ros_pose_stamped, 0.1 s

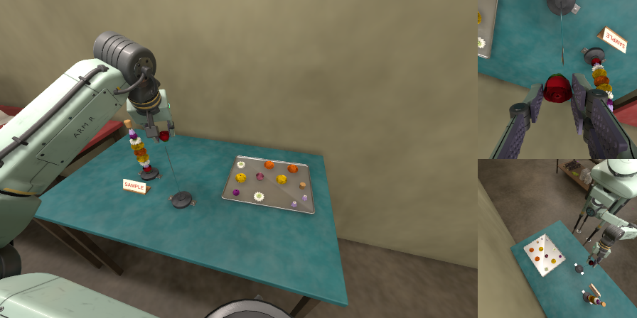R 670 295 321, 46 20 -87, -40 91 -1, 34. Base. Head 8 39. Camera 241 12 599, 77 10 -63, 13 -99 0
pose: {position: {x: 0.6701, y: 0.2951, z: 0.3212}, orientation: {x: -0.201, y: 0.945, z: 0.050, w: 0.253}}
gripper: {position: 0.0336}
base: {forward: 0.0000, left: 0.0000, turn_left: 0.000}
head: {pan: 0.133, tilt: 0.685}

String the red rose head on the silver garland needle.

pose: {position: {x: 0.6664, y: 0.3019, z: 0.3212}, orientation: {x: -0.201, y: 0.945, z: 0.052, w: 0.252}}
gripper: {position: 0.0332}
base: {forward: -0.0001, left: 0.0000, turn_left: 0.000}
head: {pan: 0.134, tilt: 0.685}
